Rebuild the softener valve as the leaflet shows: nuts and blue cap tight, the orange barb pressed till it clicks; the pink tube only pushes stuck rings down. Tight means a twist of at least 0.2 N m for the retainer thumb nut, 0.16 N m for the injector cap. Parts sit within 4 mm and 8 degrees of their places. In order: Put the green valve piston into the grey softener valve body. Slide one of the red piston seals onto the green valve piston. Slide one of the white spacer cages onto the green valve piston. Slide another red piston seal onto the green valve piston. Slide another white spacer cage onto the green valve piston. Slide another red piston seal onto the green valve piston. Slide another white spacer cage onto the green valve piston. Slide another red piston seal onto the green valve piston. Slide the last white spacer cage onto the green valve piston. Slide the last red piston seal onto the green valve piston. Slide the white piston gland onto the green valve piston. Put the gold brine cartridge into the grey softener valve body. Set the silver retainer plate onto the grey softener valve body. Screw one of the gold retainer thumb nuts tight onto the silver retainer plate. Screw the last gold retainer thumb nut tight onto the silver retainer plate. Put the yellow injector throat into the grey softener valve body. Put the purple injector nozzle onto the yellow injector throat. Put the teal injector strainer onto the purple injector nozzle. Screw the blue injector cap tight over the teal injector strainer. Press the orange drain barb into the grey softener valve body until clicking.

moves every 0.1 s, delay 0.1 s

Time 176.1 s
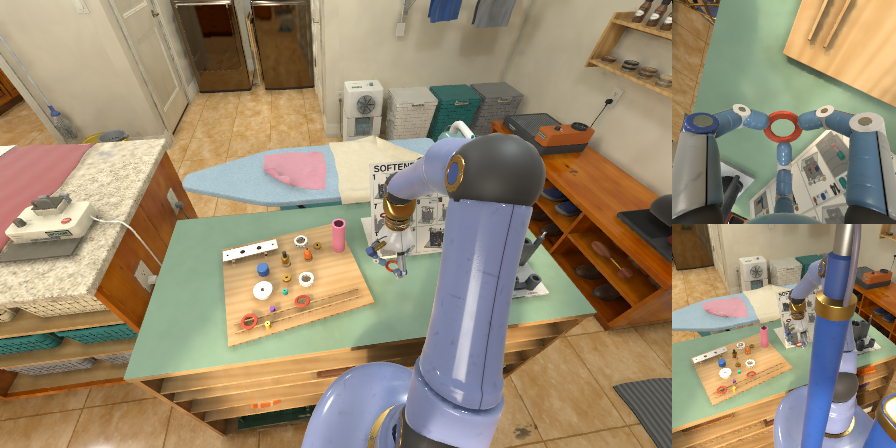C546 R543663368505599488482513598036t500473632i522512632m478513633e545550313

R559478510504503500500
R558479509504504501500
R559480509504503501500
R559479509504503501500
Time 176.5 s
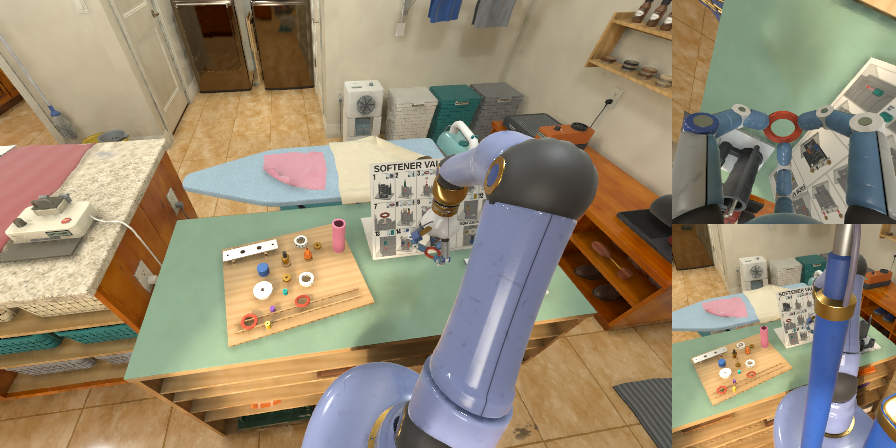C546 R572653372502600494488506599036t500473632i522513632m478513633e557549307

R559479509504503501500
R559480510503503500500e526511500
R559482510503502500500
R560485510503502500500
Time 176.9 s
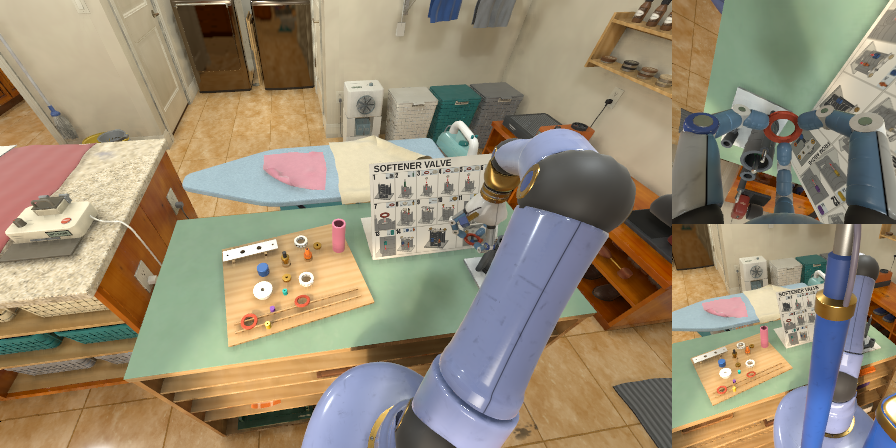C546 R598644376500600498492502600036t500473632i522513632m478513633e568554308

R553494508
R543503507501501500500t500501500i498499499m501498499
R529514505
R516521503
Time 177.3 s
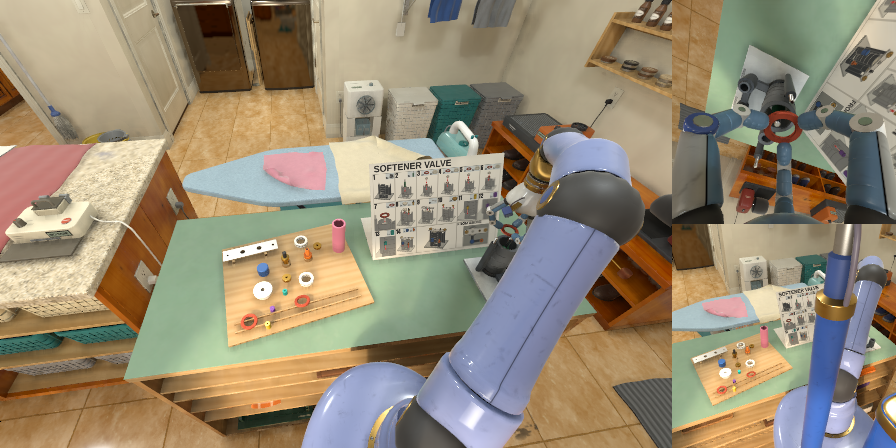C546 R619642379499600501493499600036t500473633i522513632m478513633e578564312

R506515501
R501505501
hold
hold
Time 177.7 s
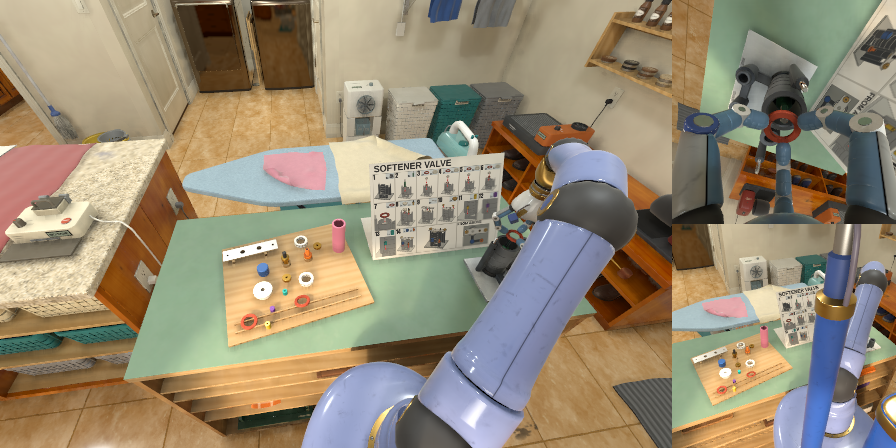C546 R622647380500600501493499600035t500473633i522513632m478512632e579566313

R498507500t500502499i498499499m502499499
R498514501
R498515501
R499512500
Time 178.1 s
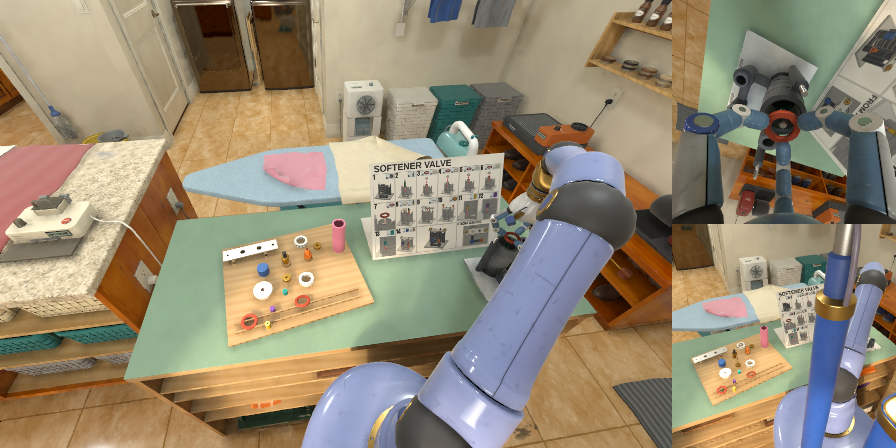C546 R621650380500600501493499600035t500474633i521512632m478512632e579567314

R499509499
R500508500
hold
R500501500
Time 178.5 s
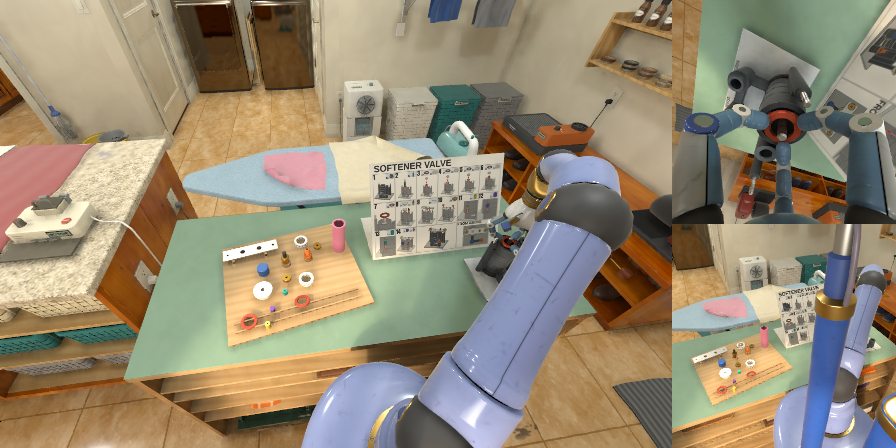C546 R621655380500600501493499600035t500474632i521513632m478512632e579568314

hold
hold
R500500500499500500500
Rt500501500i500499500m501500500
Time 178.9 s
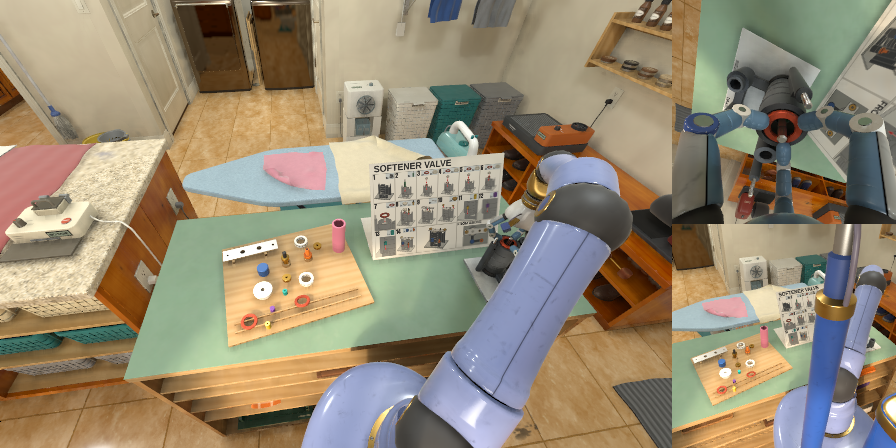C546 R621655380500600500493500600035t500474632i521513632m478512632e579568315

R500500500500500500500t500499500i501500500m499500500
Ri501501500m499501500
Rt500497500i502501500m498501500
Rt500497500i503502500m497502500
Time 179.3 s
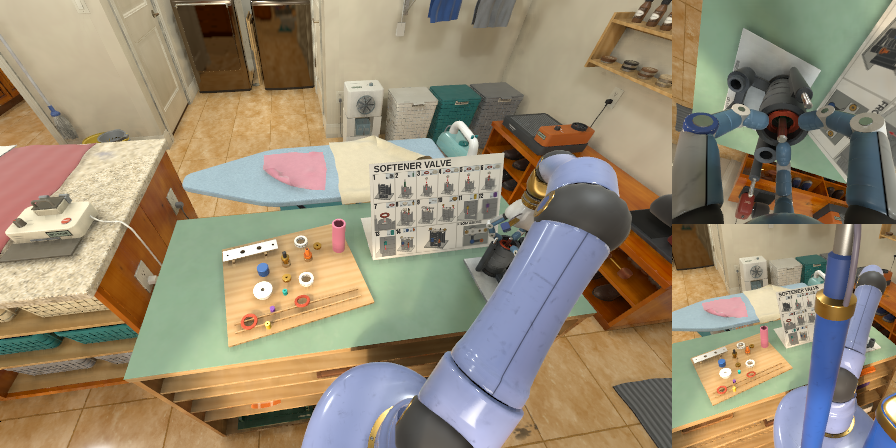C546 R621655380500600500493500600037t500472632i522513632m477513632e579568315

Rt500494501i505503501m494503501
Rt500494502i505503502m494504502
Rt500496501i505502501m494504502
Rt500498501i504502501
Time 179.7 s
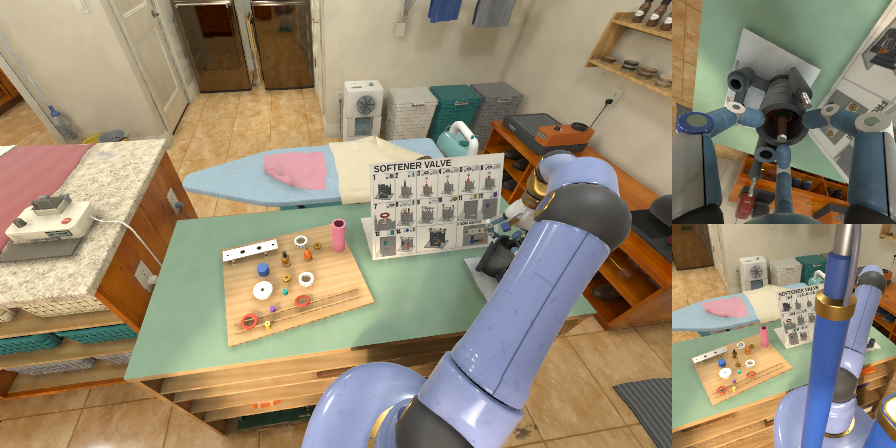C546 R621654380500600500493500600049t500467633i527516633m472516633e579568315

R500499500t500499501i503501501m497503502
R500487500i502501501
R498474500t500501500i500500501m499501501
R488471500i499500500m501499500
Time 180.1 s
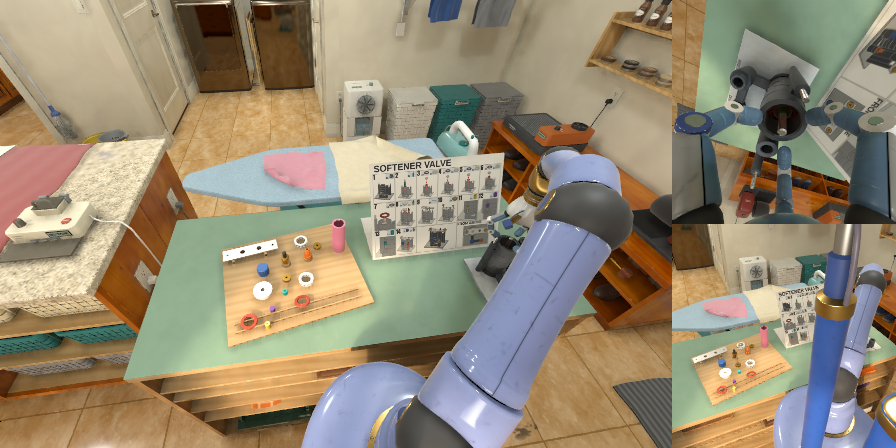C546 R620649380500600500493500600054t500466634i530517634m469519635e578566313

R477475499500501500500m502498499
R461486497500503500500
R447496496500504500500
R439505495499506500500
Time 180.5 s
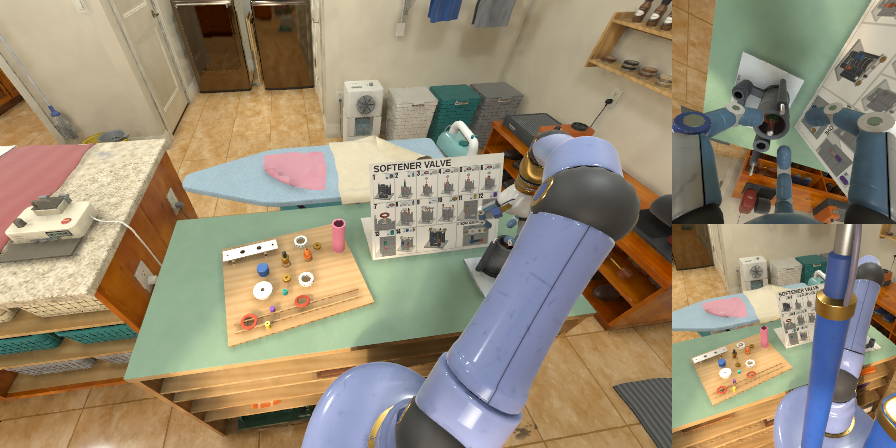C546 R605643379500600501497499600051t500467634i529517634m471517634e569556310

R437511495499508500500
R437514495499510501500
R437515495500511501500
R437516495500512501500
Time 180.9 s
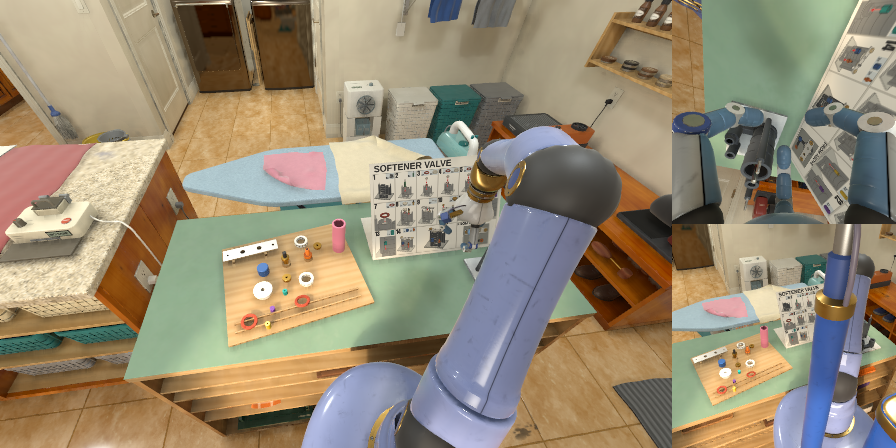C546 R577649377500600501511499599051t500467634i529517634m471517634e556549308

R438515495500513500500e478494500
R439515495499514500500
R438515495500515501500
R437516496500514501500
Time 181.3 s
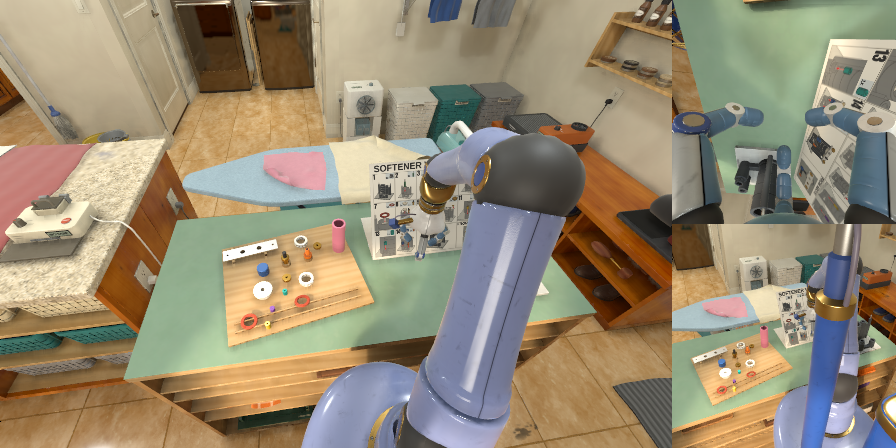C546 R551655375501600500532500595051t500467634i529517634m471517634e546547308

R437516496500514500500
R438516496500514500500
R438516495500513501500
R438515495500512501500
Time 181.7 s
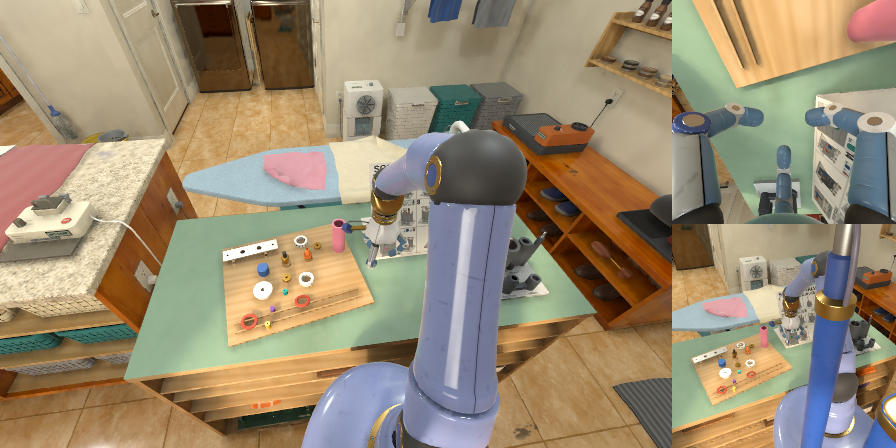C546 R523663373500600500550500586051t500467634i529517634m471517634e534548312

R438515495500511500500
R438516496500509500500
R438516496501507500500
R442517496501506501500
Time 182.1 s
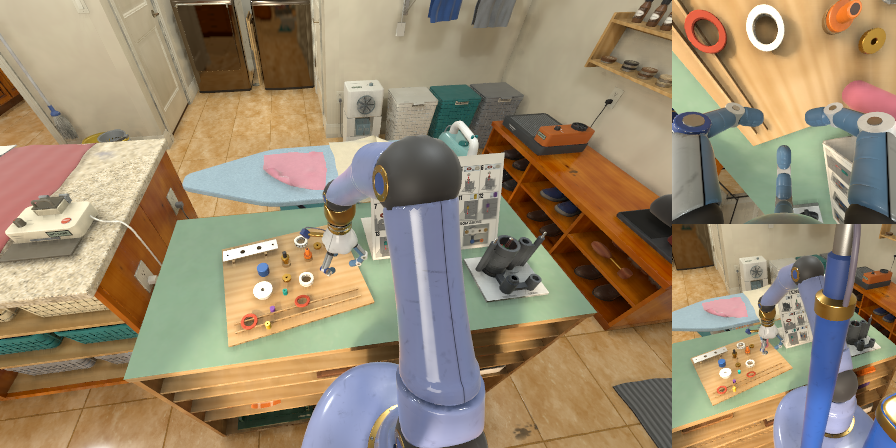C546 R496669372501600500562500579051t500467634i529517634m471517634e520553316

R446518496501504501500
R462520497
R478520498
R491512499
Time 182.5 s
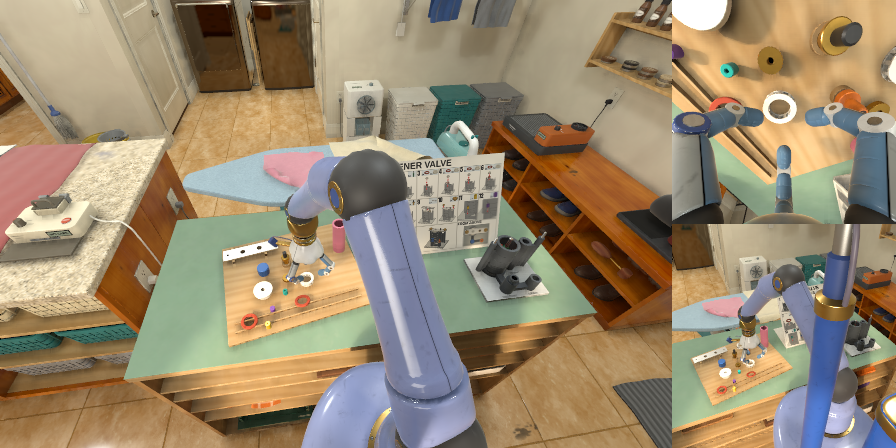C546 R479678370501600500565500576051t500467634i529517634m471517634e509560319

R498504500
hold
R501500500500500500500
hold
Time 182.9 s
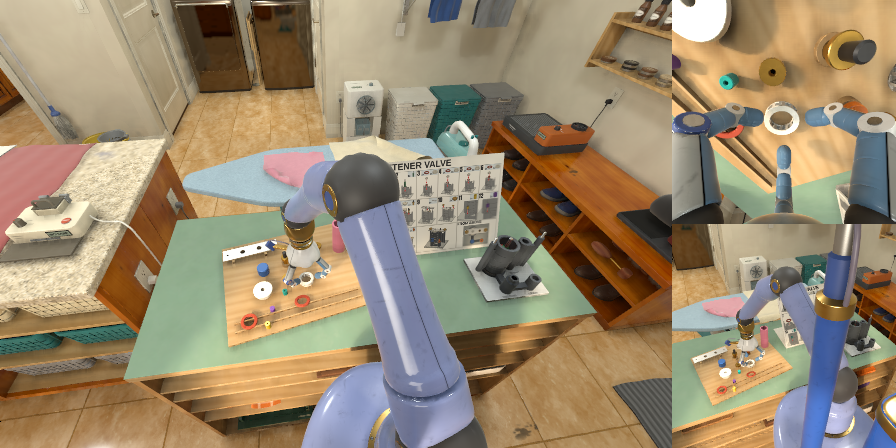C546 R478679370500600500565500576051t500467634i529517634m471517634e508560320

R501506499
R501511497499500500500e502505506
R500512498
R500509499
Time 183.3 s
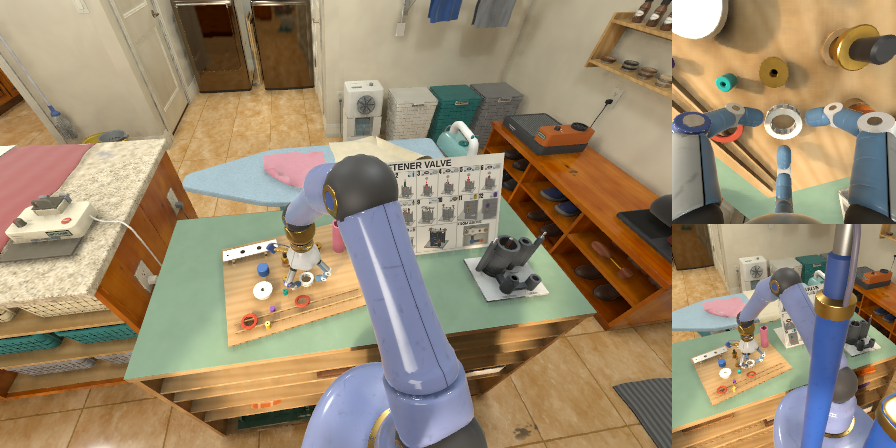C546 R478683369500600499565500576051t500467634i529517634m471517634e509562322

hold
R501501500
hold
hold
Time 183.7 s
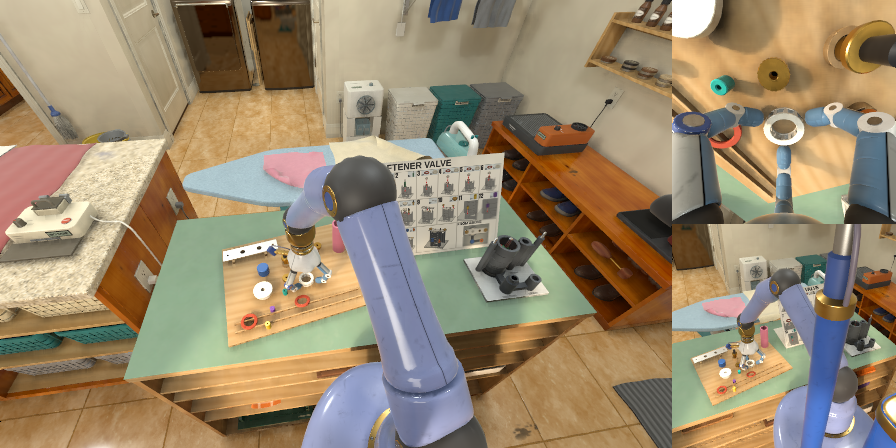C546 R479684369500600499565500576051t500467634i529517634m471517634e508563322

Rt500502499i498498499m503498499
Rt500504499i496497499m505497499
Ri496497499
hold
Ri495497500m505497500
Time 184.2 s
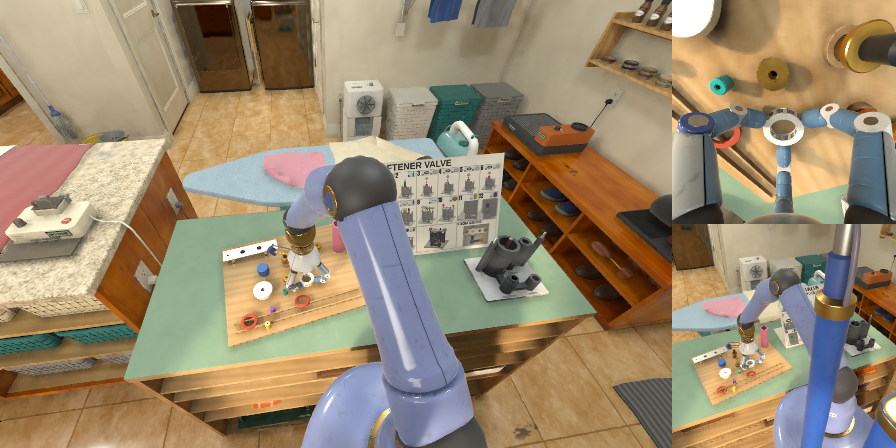C546 R479684369500600499565500576042t500471633i526515633m475514633e508563322

Rt500501500i495497500m505497500
Rt500496501i498499500m502499500
Rt500499500i497499498m503499498
R500499500t500500499i496499497m504499497
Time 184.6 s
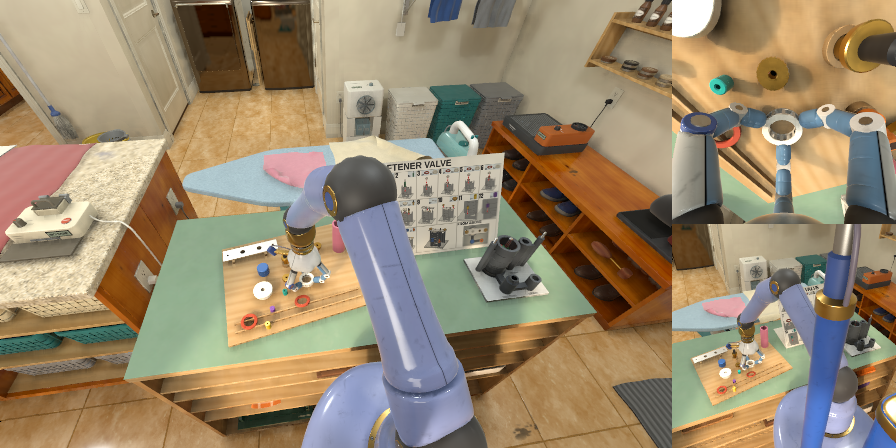C546 R479684370500600499565500576040t500469634i524513634m477513634e508563322

R500494500i495498497m504498497
R502488500t500503498i496498498
R513482501i497498499m503498499
R527478502
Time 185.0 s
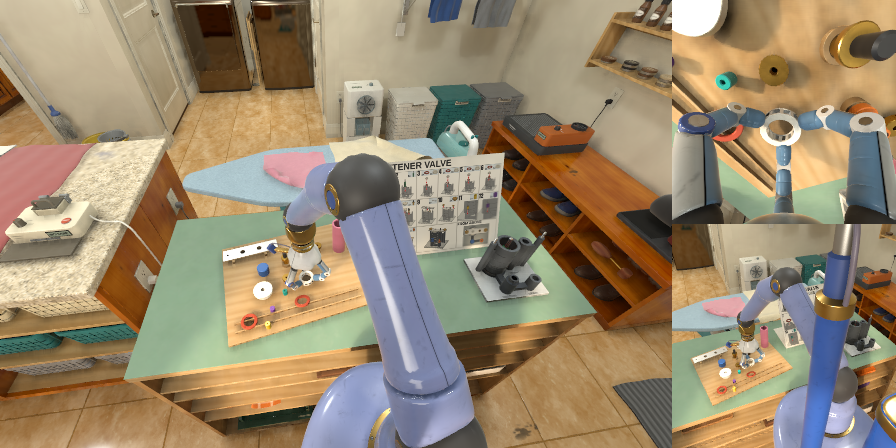C546 R480681369500600500565500576038t500469633i522513632m478512632e509561321

R544478503
R556479504
R561480505
R563480505500500500500
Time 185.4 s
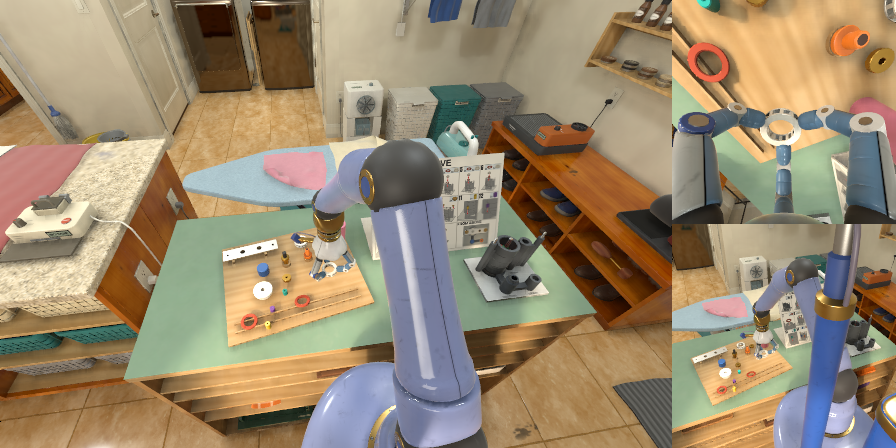C546 R503670371500600500565500576038t500470632i522513632m478512632e523552316

R563480504
R563481505
R562481505
R562481505
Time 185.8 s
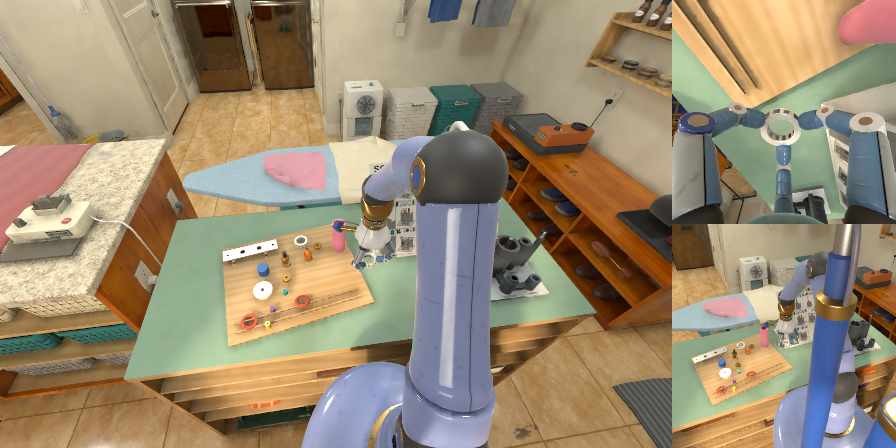C546 R527663373500600500565500576038t500470632i522513632m478512632e533548312

R563481505
R563481505
R562481505
R563481505500499499500
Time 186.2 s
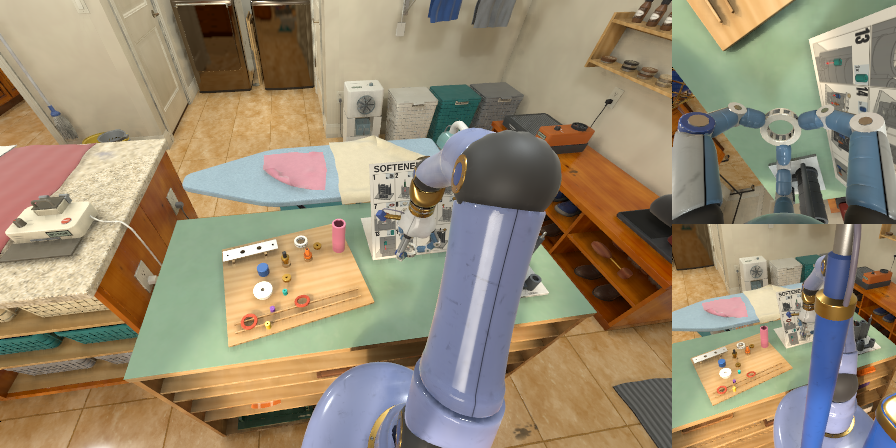C546 R554654375500600500565500576038t500470632i522513632m478512632e544547308

R563481505e526506499
R563481505
R564481505
R564482505
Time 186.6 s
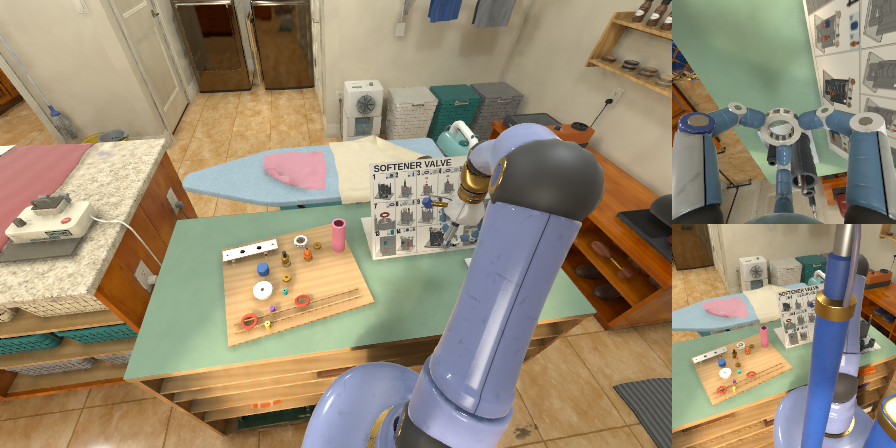C546 R582646377500600500564500577038t500470632i522513632m478512632e554549308

R563484505
R564488506
R557496505
R548504504
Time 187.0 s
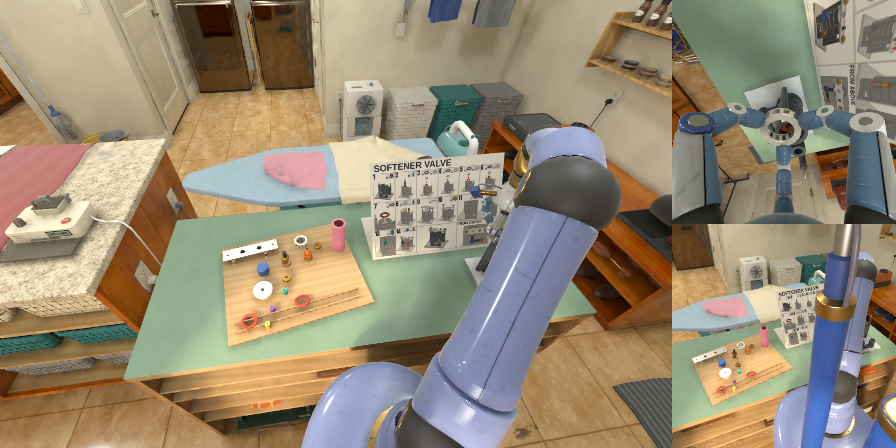C546 R609639379500600500564500577038t500470632i522513632m478512632e566556312

R531515503
R517522502
R506515501
R501505500
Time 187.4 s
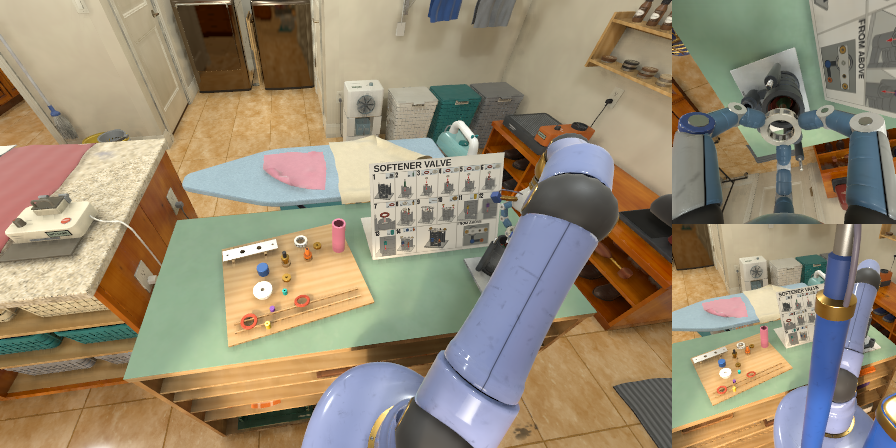C546 R621646380500600500564500577038t500470632i522513632m478512632e574565316

hold
hold
R500508501499500500500
R500516501499500499500
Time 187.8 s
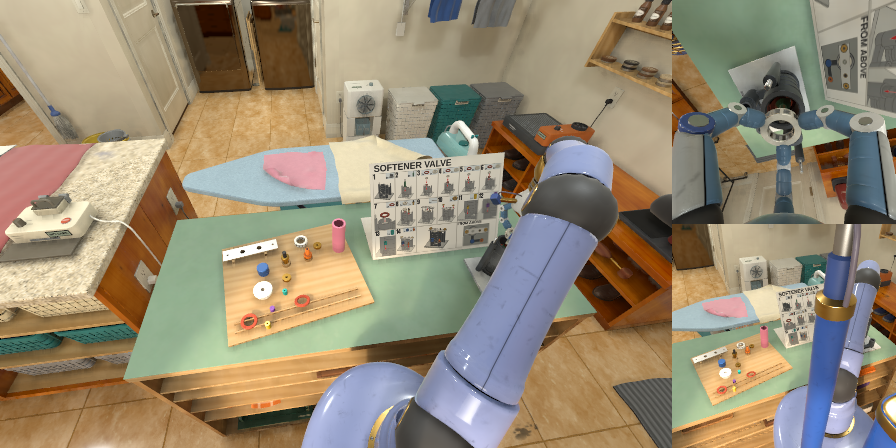C546 R621647380501600500564499577038t500470632i522513632m478512632e575565316

R500516501499500499500
R500511500
R500509500
R500508500
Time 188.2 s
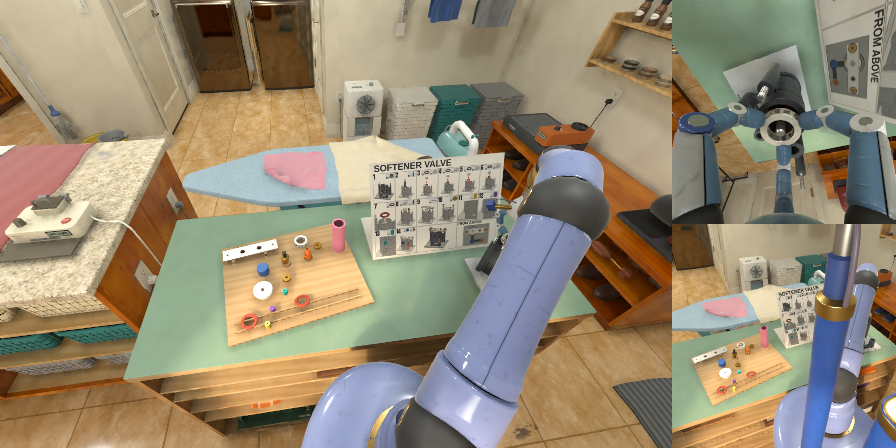C546 R621653381501600499564500577038t500470632i522513632m478512632e575568318

hold
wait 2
Rt500501499i499499499m501499499
Rt500499500i499500500m501500500
Ri501501500m499501500
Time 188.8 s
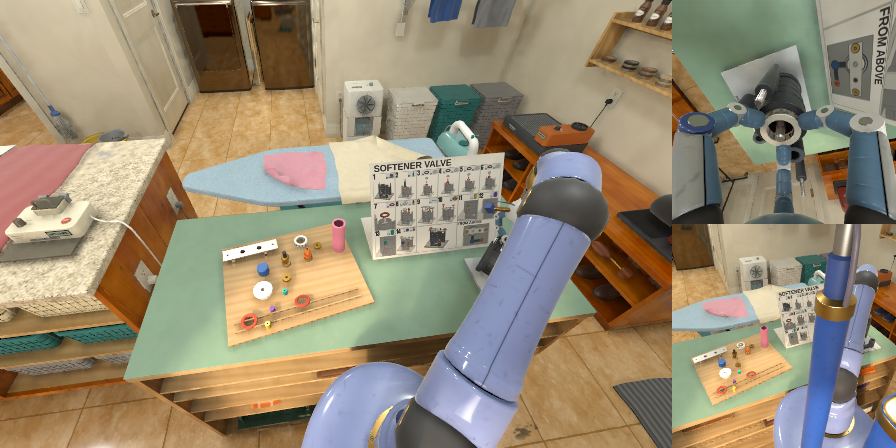C546 R621654381502600499564500577038t500469632i522512632m478512632e575568318

Rt500499502i502501500m498501500
Rt500499503
Rt500499502
R500501500
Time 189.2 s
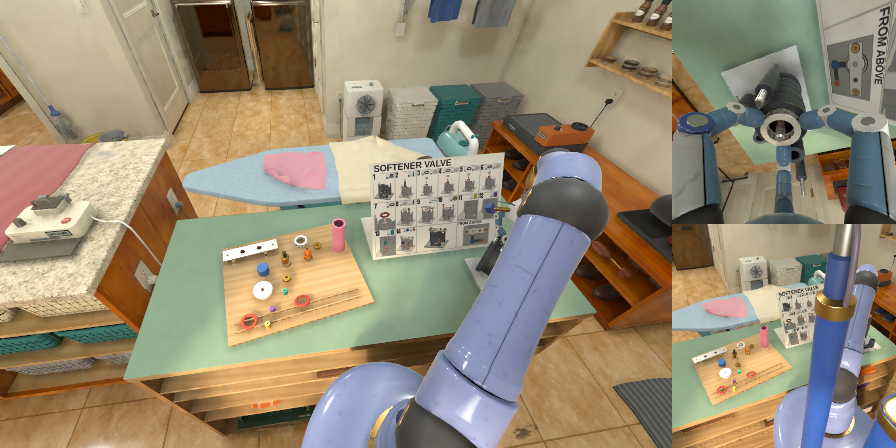C546 R621654381502600499564500577042t500469634i524513632m476513632e575568318

hold
R500497500
R500490500t500498500
R501484500t500499501i502502500m498502500
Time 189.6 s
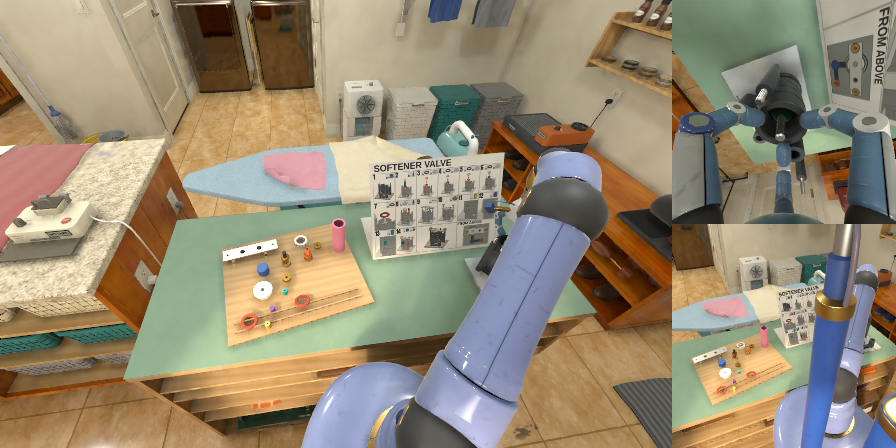C546 R621654381501600498564500577042t500468634i524514632m476513632e575568318

R500483500t500500499i503502500m496502500
R500487500t500501498
R500493500
Rm499501500
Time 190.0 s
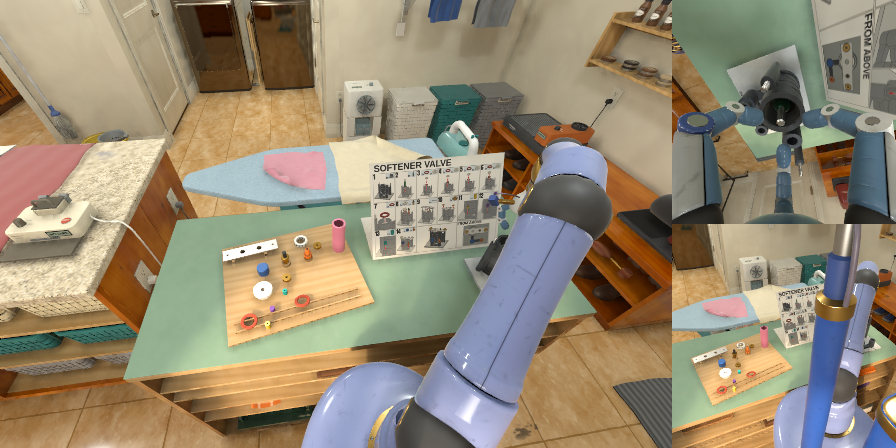C546 R621647381502600499564500577047t500467634i527515632m473515633e574566317

hold
hold
R495489499
R488479498500499500500
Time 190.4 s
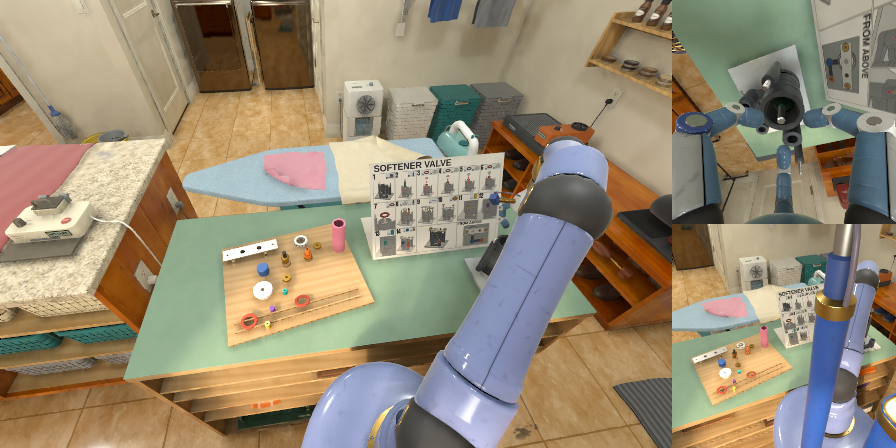C546 R621647380501600499564500577048t500468632i527516632m472516633e574566317

R474481495500498500500
R460490492499496500500
R448499490498493500500
R441506488498491500500
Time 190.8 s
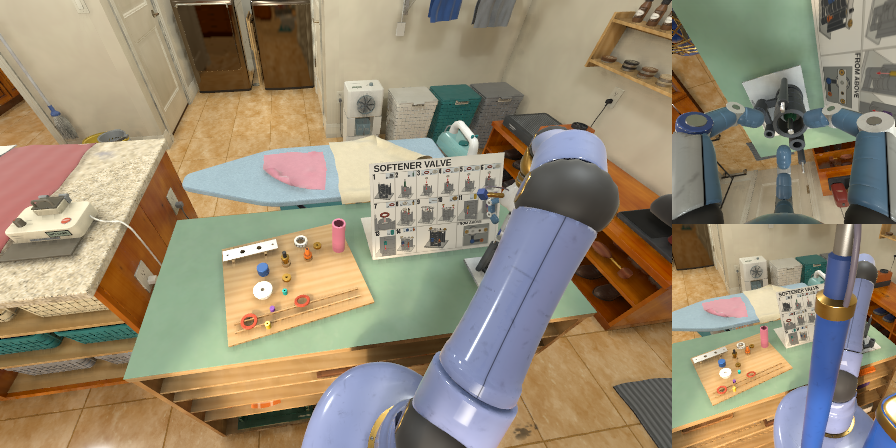C546 R605641377502600498559500581048t500468632i527516632m472516633e564555311

R439511488497488500500
R438514488496485500500
R439515489496483501500e482489493
R439515488496481501500
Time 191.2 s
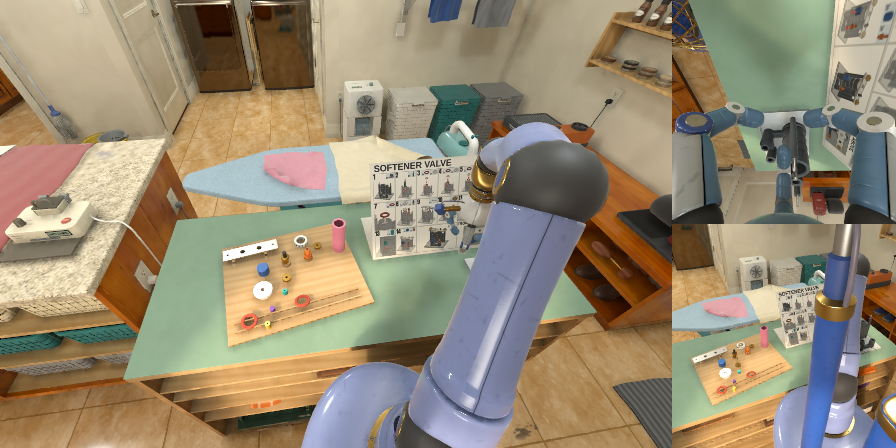C546 R582646373504600495544503590048t500468632i527516632m472516633e556549308

R440515488495480501500
R440515489495479501500
R440516489495479502500
R439516488494478502500
